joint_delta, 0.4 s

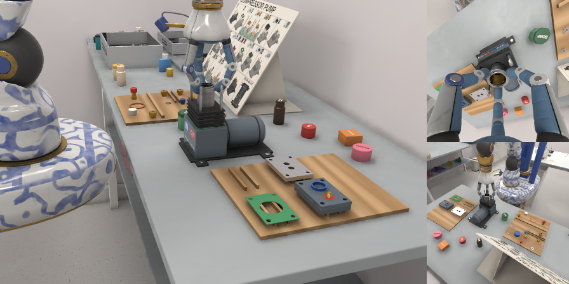R joints 6 6 9 119 -2 55 -29, 418 17 149, 1 -1 -100, 83 56 0, 35, tips 0 -26 146, 23 13 146, -22 13 146. Torso joints 541. Base. Camera 167 -825 406, 28 87 -40, 96 -29 3

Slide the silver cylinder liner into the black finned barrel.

R500500500500500500500485t500516494i481489491m519488491 B500500500
